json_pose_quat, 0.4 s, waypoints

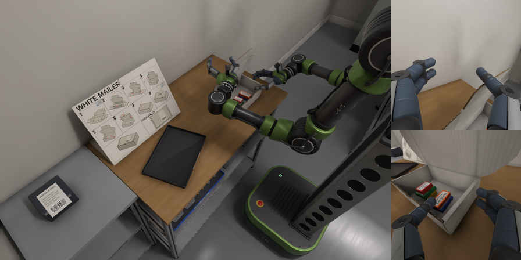R 497 -109 76, 74 58 -34, 62 -79 -1, 76, tips 0 -47 146, 12 46 147, -12 46 147. L 596 102 276, 78 -61 12, -62 -79 2, 77, tips 0 48 145, 12 -46 146, -12 -46 147. Base. Camera 93 851 929, 40 -46 -79, -75 -66 1
{"right": {"position": [0.497, -0.109, 0.076], "rotation": [0.190, -0.773, -0.266, -0.544], "gripper": 0.076, "thumb": [0.000, -0.047, 0.146], "index": [0.012, 0.046, 0.147], "middle": [-0.012, 0.046, 0.147]}, "left": {"position": [0.596, 0.102, 0.276], "rotation": [0.249, 0.629, -0.210, 0.705], "gripper": 0.077, "thumb": [0.000, 0.048, 0.145], "index": [0.012, -0.046, 0.146], "middle": [-0.012, -0.046, 0.147]}, "base": [0.000, 0.000, 0.000]}

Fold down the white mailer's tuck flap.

{"right": {"position": [0.497, -0.109, 0.075], "rotation": [0.187, -0.774, -0.268, -0.542], "gripper": 0.077, "thumb": [0.000, -0.048, 0.146], "index": [0.012, 0.046, 0.146]}, "left": {"position": [0.576, 0.102, 0.255], "rotation": [0.242, 0.627, -0.219, 0.708], "gripper": 0.076, "thumb": [0.000, 0.047, 0.145], "middle": [-0.012, -0.046, 0.146]}}
